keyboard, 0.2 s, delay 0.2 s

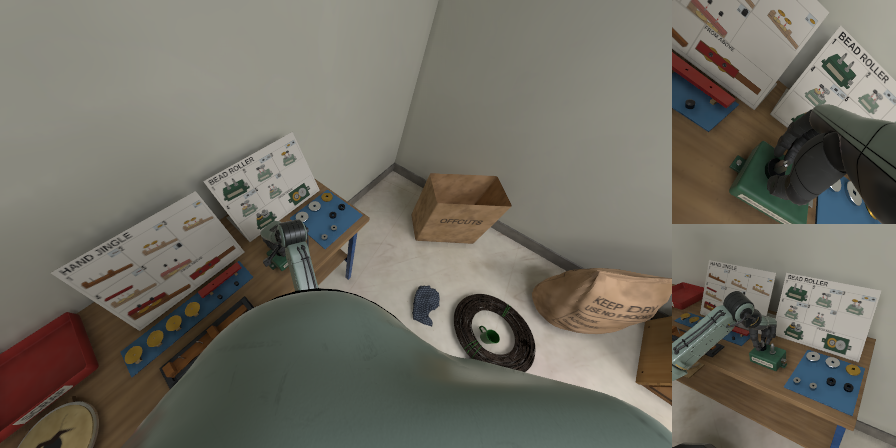R -221 764 410, 2 100 2, -72 0 70, 29, tips 20 28 149, 32 76 150, 9 76 150, -14 52 67. Camera 841, 0 82 57, 100 0 0

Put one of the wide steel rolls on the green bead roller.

> d11 r18 w36 e8 z21 thumb -1 -5 0 index -1 8 0 middle 0 8 0 ring 0 -2 6
